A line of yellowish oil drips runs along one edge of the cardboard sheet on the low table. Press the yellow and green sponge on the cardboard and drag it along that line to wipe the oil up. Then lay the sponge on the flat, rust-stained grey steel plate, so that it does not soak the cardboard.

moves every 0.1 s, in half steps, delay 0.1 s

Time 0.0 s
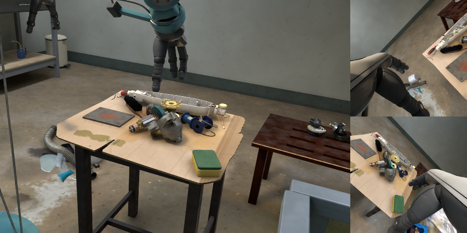C523 R497547424500600500537500593096t515488623i521606624m504606625e426484379 L397540517500600500463500407096t515512623i521394624m504394625e315502487

hold
R508506507500508500500
R521516517500522500500
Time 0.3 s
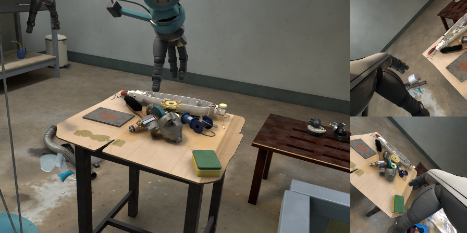C523 R498547424500600500537500593096t515488623i521606624m504606625e426484379 L397540517500600500463500407096t515512623i521394624m504394625e315502487

R533524524500532500500
R538526528500538500500
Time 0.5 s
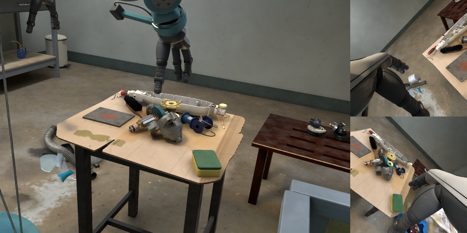C523 R500549426500600500546500589096t515488623i521606624m504606625e426485381 L396540517500600500463500407096t515512623i521394624m504394625e315502487

R537528530500538500500
R537528530501538498500
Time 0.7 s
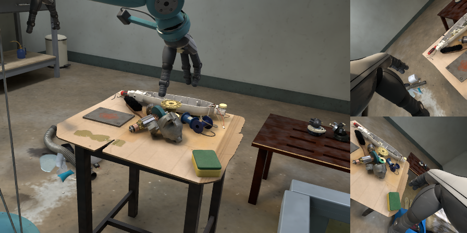C523 R505553430499600500560500580096t515488623i521606624m504606625e428489387 L397540517500600500464500407096t515512623i521394624m504394625e315502487

R537528530501538498500
R537528530498540499500
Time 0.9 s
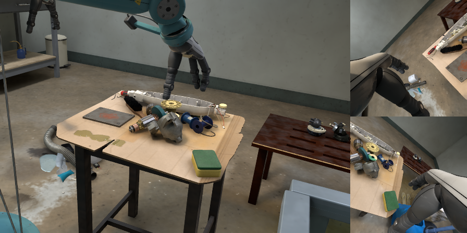C523 R509556433500600501571500571096t515488623i521606624m504606625e428492392 L396540517500600500464500407096t515512623i521394624m504394625e315502487

R538528528498540499500
R537526530498538499500
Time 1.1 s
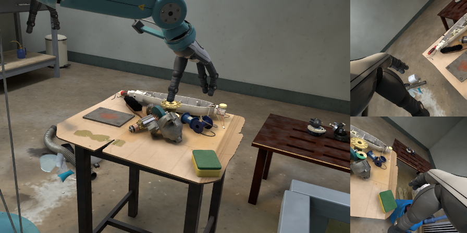C523 R512558436499600500578500562096t515488623i521606624m504606625e429494395 L396540517500600500464500407096t515512623i521394624m504394625e315502487

R537528530500538500500
R537528530501538498500
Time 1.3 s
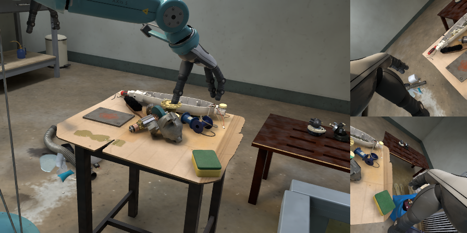C523 R516561439499600500586501551096t515488623i521606624m504606625e430496401 L396540517500600500464500407096t515512623i521394624m504394625e315502487

R538528528499538497500
R538528528498538499500
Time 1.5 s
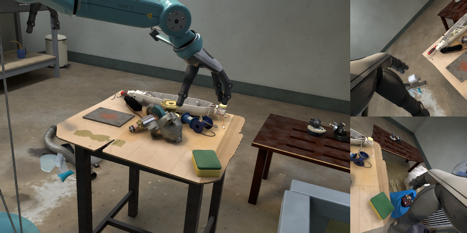C523 R521565443500600500594500535096t515488623i521606624m504606625e433499412 L397540517500600500464500407096t515512623i521394624m504394625e315502487

R536526528498536499500
R531522525498532499500
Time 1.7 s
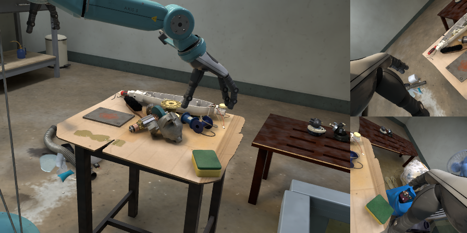C523 R525568446500600500597500523096t515488623i521606624m504606625e435500421 L397540517500600500464500407096t515512623i521394624m504394625e315502487

R521514517500524500500
R510506506
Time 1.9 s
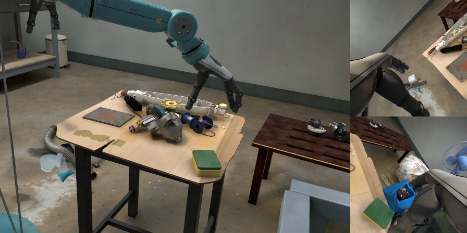C523 R527569447500600500599500515096t515488623i521606624m504606625e436500424 L397540517500600500463500407096t515512623i521394624m504394625e315502487

hold
hold
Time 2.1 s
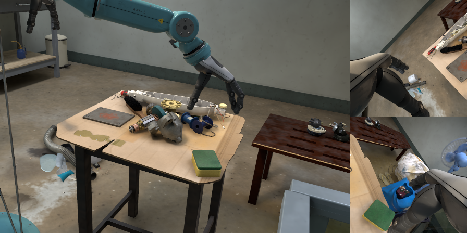C523 R528570448499600500599501512096t515488623i521606624m504606625e438499427 L397540517500600500464500407096t515512623i521394624m504394625e315502487

R500500500
R500502500 L500502500
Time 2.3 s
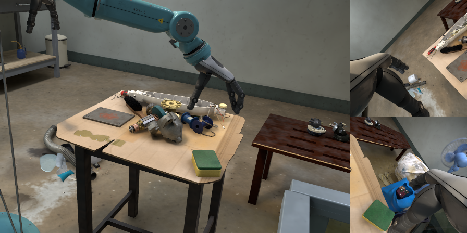C523 R528570448500600500599500512096t515488623i521606624m504606625e438499427 L396540517500600500464500407096t515512623i521394624m504394625e315502487

R500512500e497510501 L500510500e498506527
R500526500e499526497 L500526500e496516548
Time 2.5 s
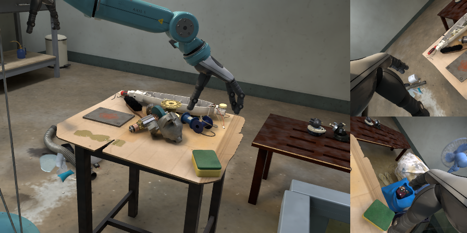C523 R528571448500600500599500512096t515488623i521606624m504606625e438500427 L397541517500600500463500407096t515512623i521394624m504394625e314502489

R498542499498500499500e500540494 L499542502e497532540
R500552500e503542493 L500552500e498542516
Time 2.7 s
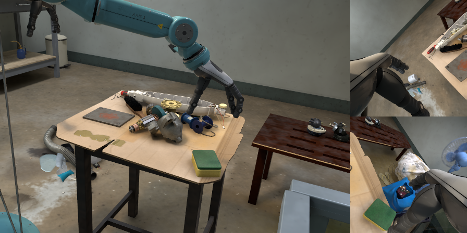C523 R528575448500600500599500512096t515488623i521606624m504606625e438504426 L396545517500600500464500407096t515512623i521394624m504394625e314505494

R500554500e506542496 L501554498e498546504
R501546498e504542495 L500546500e499544502
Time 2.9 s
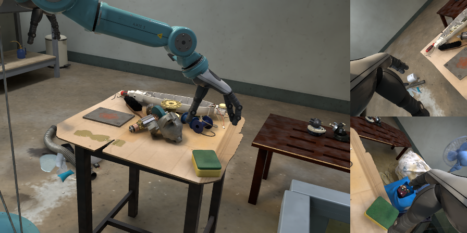C523 R528581448500600499599500512096t515488623i521606624m504606625e438508426 L397551517500600500464500407096t515512623i521394624m504394625e314510494

R500542500e502542496 L499542502e499544502
R500540500e500542496 L499540502e501544503
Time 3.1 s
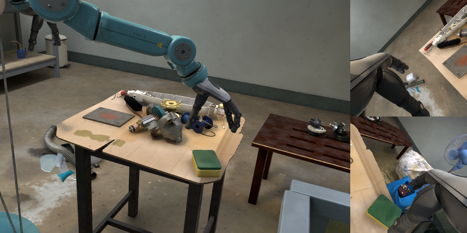C523 R528585448500600499599500512096t515488623i521606624m504606625e438513426 L397556517500600500464500407096t515512623i521394624m504394625e314514494

R500540500e500542496 L500540500e501544503
R500538500e500542494 L500538500e501544503
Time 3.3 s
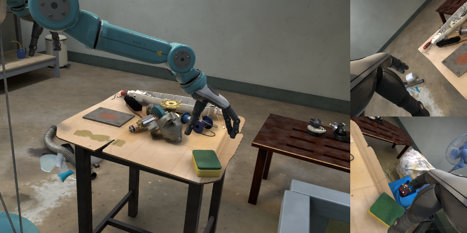C523 R528588448500600499599500512096t515488623i521606624m504606625e438515425 L396559517500600500464500407096t515512623i521394624m504394625e314517495

R499530502e499542491 L500530500e502544505
R499516502e497530490 L500516500e502530505
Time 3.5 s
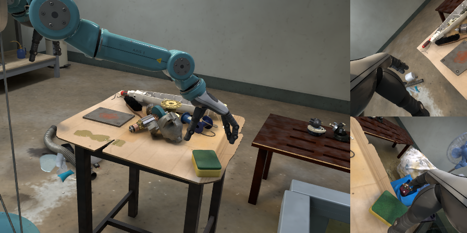C523 R528592448500600499599500512096t515488623i521606624m504606625e438519425 L396563517500600500464500407096t515512623i521394624m504394625e314521495

Re500512496
hold
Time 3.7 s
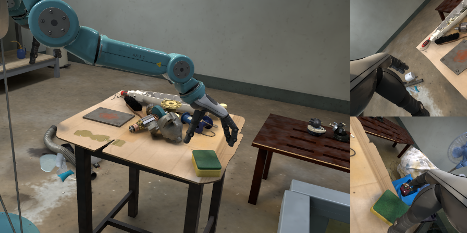C523 R528593448500600499599500512096t515488623i521606624m504606625e438523424 L396564517500600500464500407096t515512623i521394624m504394625e314525496

hold
hold
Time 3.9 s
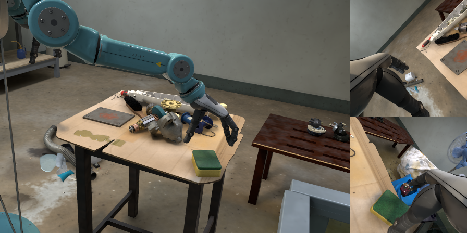C523 R528593448500600500599500512096t515488623i521606624m504606625e438523424 L396564517500600500464500407096t515512623i521394624m504394625e314525496

hold
R500520500
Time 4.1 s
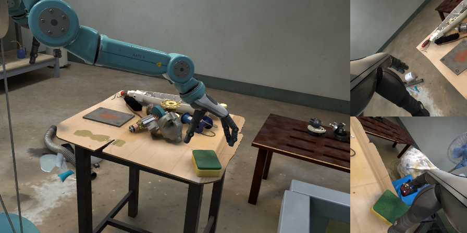C523 R528593448500600500599500512096t515488623i521606624m504606625e438523424 L397564517500600500464500407096t515512623i521394624m504394625e314525495

R500542500
R502556501502500501500
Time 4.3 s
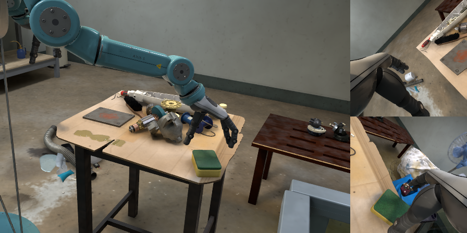C523 R528596448500600500599500512096t515488623i521606624m504606625e439523424 L396564517500600500464500407096t515512623i521394624m504394625e314525495

R502558501
R500552500
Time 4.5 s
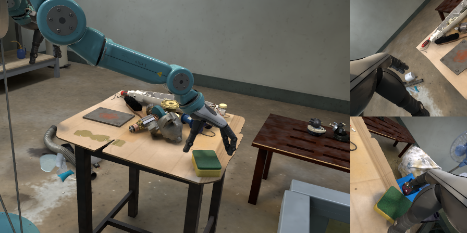C523 R528602448500600500599500512096t515488623i521606624m504606625e441522426 L397564517500600500463500407096t515512623i521394624m504394625e314525495

R500542500
R500526500
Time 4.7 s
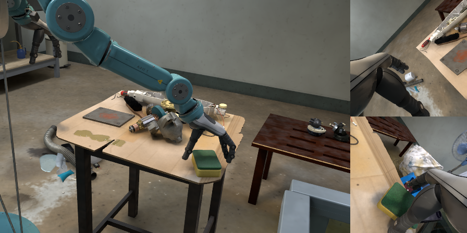C523 R528608448500600500599500512096t515488623i521606624m504606625e446520430 L397564517500600500463500407096t515512623i521394624m504394625e314525495

hold
hold
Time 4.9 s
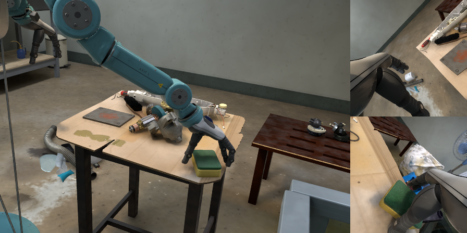C523 R528610448500600500599500512096t515488623i521606624m504606625e448519430 L397564517500600500463500407096t515512623i521394624m504394625e314525495

hold
Rt500505501i500495501m500494500
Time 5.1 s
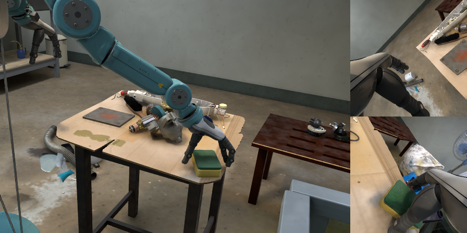C523 R528609448500600501599500512096t515488623i521606624m504606625e448519430 L396564517500600500464500407096t515512623i521394624m504394625e314525495

Rt500511501i500489501m500489500
Rt500511501i500487501m500488500
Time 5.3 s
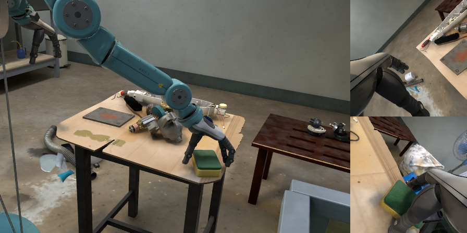C523 R528610448500600500599500512091t515494624i521599626m504600625e447519430 L397564517500600500464500407096t515512623i521394624m504394625e314525495

Rt500512500i500489500m500488500
Rt500512500i500489500m500488500
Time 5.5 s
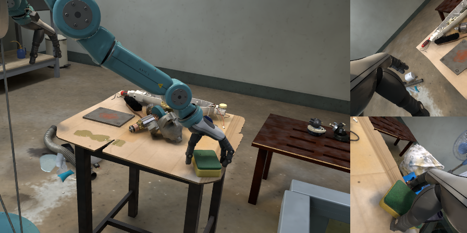C523 R528609448500600500599500512079t515499624i521593626m504594625e447519430 L396564517500600500464500407096t515512623i521394624m504394625e314525495

Rt500512500i500489500m500488500
Rt500505500i500497500m500498500
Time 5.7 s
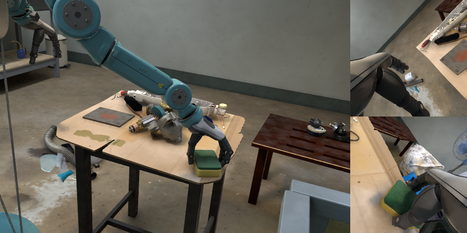C523 R528610448500600500599500512064t515507624i521586626m504586625e447519430 L397564517500600500464500407096t515512623i521394624m504394625e314525495

Rt501519498i500489499m500495499
Rt502534494i499480497m500489498
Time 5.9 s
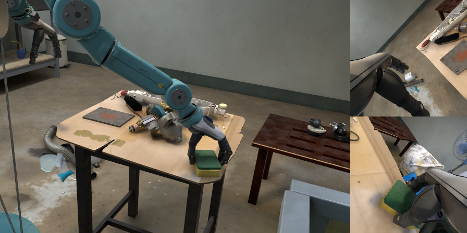C523 R528610448500600500599500512060t515509624i521584626m504585625e447519430 L397564517500600500464500407096t515512623i521394624m504394625e314525495

Rt503540489i499473495m500484497
R500488500500496500500t502529491m500485497
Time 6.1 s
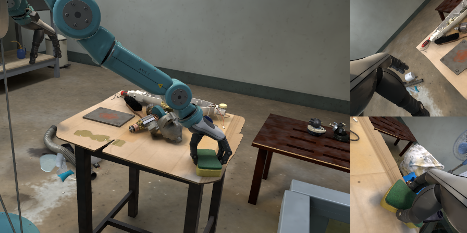C523 R528610448500600500599500512031t516529622i520572625m504577624e447519430 L397564517500600500464500407096t515512623i521394624m504394625e314525495

R500466500500486500500t501516495i500485497m500488498
R492454503500476500500t500506499i501492499m500493500
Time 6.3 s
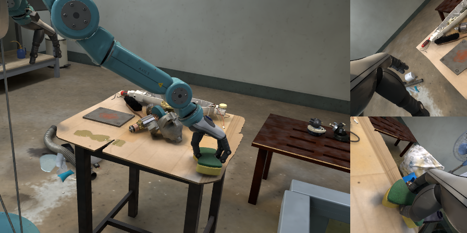C523 R528606448500600500599500516023t516532621i520568624m504573624e445520427 L397564517500600500463500407096t515512623i521394624m504394625e314525495

R479452509500468500500t500502500i501495499
R458466518500464500500t500502500i500496499m500496500
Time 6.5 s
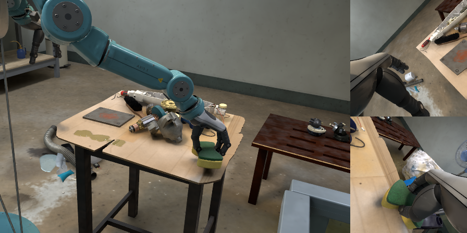C523 R527603448500600500597500524027t516529623i521569625m504572625e444521424 L397564517500600500464500407096t515512623i521394624m504394625e314525495

R440486525502462501500t500503500i500497500
R430502530502462501500t500503500i500498500m500497500
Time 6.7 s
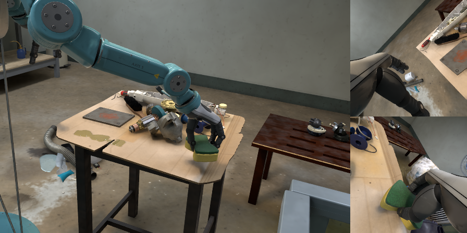C523 R520599451500600500592500540032t516524624i521570625m504572625e438521415 L397564517500600500464500407096t515512623i521394624m504394625e314525495

R425506530500464500500t500503500
R423508531500464500500i500497500
